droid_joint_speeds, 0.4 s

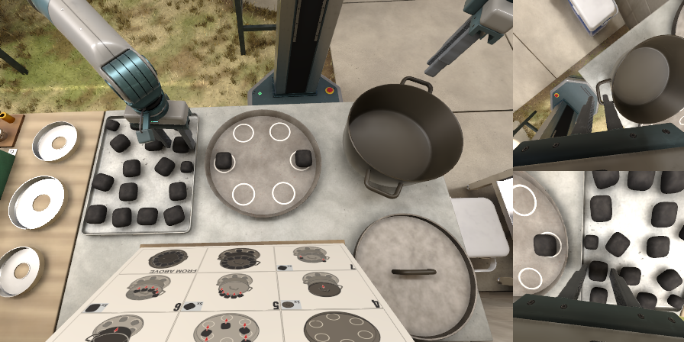R joints 84 70 -95 112 84 -81 48, 515 -430 830, 0 -1 -100, -8 -100 1, 55. L joints 101 56 -93 140 -80 81 -34, 408 206 966, 0 -14 -99, 88 -47 7, 22. Torso joints 656. Camera 824 -205 1426, -34 -2 -94, 2 100 -3

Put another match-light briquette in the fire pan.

[-0.01, 0.01, 0.00, 0.01, -0.01, 0.02, 0.00, 0.88, 0.00, 0.00, 0.00, 0.00, 0.00, 0.00, 0.00, 0.83, 0.000]
